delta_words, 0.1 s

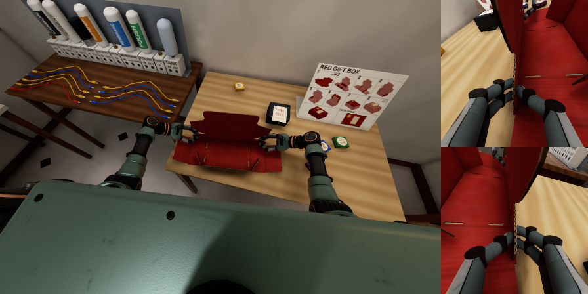R 219 691 390, -76 57 32, 19 -27 94, 0, tips 0 -9 145, 12 7 146, -12 5 146. L -132 691 431, 82 56 13, -3 26 -96, 0, tips 0 9 144, 12 -6 147, -12 -5 146. Base. Camera 738, 0 89 46, 100 0 0

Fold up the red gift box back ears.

R left 2 near 5 tipnear 11 cw 11 tipleft 3 open 1t500513494i500487493m500490496 L right 1 near 5 tipnear 11 ccw 11 open 1t500487493i500518491m500508497 B500500500
